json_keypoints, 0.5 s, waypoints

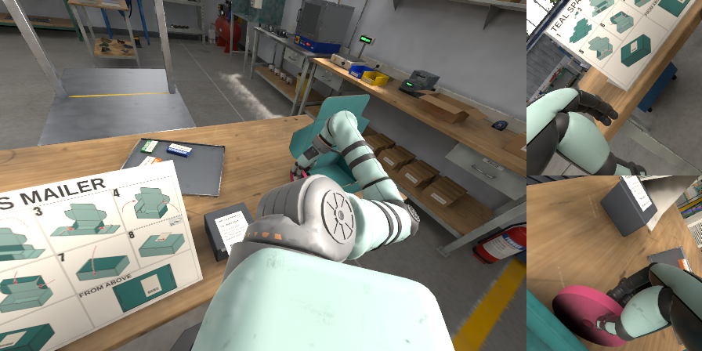R 17 -608 889, -4 -22 -98, 74 65 -17, 6, tips 13 30 105, 20 48 105, 4 49 106. L 415 253 886, 11 -18 -98, -49 85 -21, 62, tips 12 -2 104, 17 -76 105, 4 -77 106. Base. Head -76 42. Camera 96 -82 1336, 7 -72 -69, -96 -24 16
{"right": {"points": [21.7, -581.8, 1006.1, 7.8, -616.5, 891.3, 27.0, -599.4, 886.8], "thumb": [13.1, 29.7, 104.7], "index": [20.0, 47.7, 105.3], "middle": [4.3, 49.1, 105.9]}, "left": {"points": [402.0, 275.1, 1003.2, 394.8, 287.9, 877.3, 434.7, 218.9, 894.4], "thumb": [12.5, -2.3, 104.5], "index": [17.3, -75.9, 105.2], "middle": [3.8, -77.0, 105.5]}, "base": [0.0, 0.0, 0.000], "head": [-1.325, 0.733]}

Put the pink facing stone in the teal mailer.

{"right": {"points": [16.2, -578.8, 1077.8, -3.5, -608.5, 962.8, 13.6, -598.8, 959.1], "thumb": [16.8, 59.3, 90.1], "index": [16.1, 29.3, 96.5], "middle": [4.2, 37.7, 100.5]}, "left": {"points": [402.0, 275.6, 1003.1, 394.9, 288.1, 877.2, 434.6, 219.4, 894.3], "thumb": [12.3, -2.1, 104.4], "index": [17.4, -75.4, 105.3]}}
